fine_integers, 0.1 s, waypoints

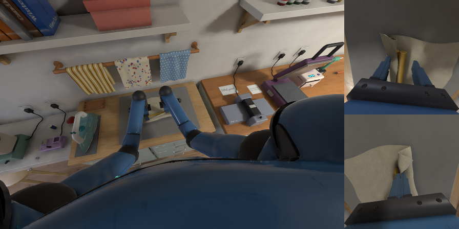R 533 -78 907, 0 0 -100, -100 0 0, 2. L 530 77 907, -1 0 -100, 100 0 -1, 56. Base. Camera 94 -15 1663, 47 -11 -88, -23 -97 0
53280,-7760,90715,-22215,22181,-26,180,52983,7689,90743,-22124,-22188,110,5640,0,0,0

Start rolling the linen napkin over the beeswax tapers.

53222,-7769,90733,-22218,22184,-19,288,53610,7650,90909,-22132,-22203,89,5640,-5,-19,0
